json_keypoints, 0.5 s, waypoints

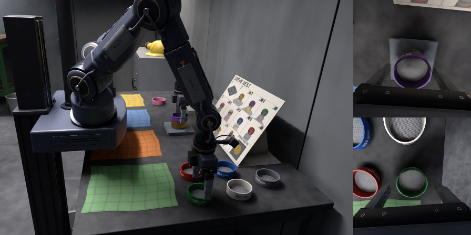R 383 -416 57, 1 1 -100, 1 -100 -1, 102. L 439 104 72, -1 0 -100, 0 -100 0, 99. Base. Camera 133 -1077 552, 22 90 -37, 97 -22 5
{"right": {"points": [382.5, -417.1, 176.9, 382.6, -355.5, 57.3, 383.7, -477.5, 56.6]}, "left": {"points": [439.7, 104.7, 191.6, 438.9, 44.8, 71.8, 438.9, 164.0, 71.5]}, "base": [0.0, 0.0, 0.000]}

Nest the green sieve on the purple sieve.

{"right": {"points": [382.7, -416.2, 143.3, 382.9, -354.5, 23.6, 384.0, -476.5, 22.9]}, "left": {"points": [438.5, 105.8, 234.5, 437.9, 45.8, 114.7, 437.9, 165.0, 114.3]}, "base": [-0.2, 0.0, 0.000]}
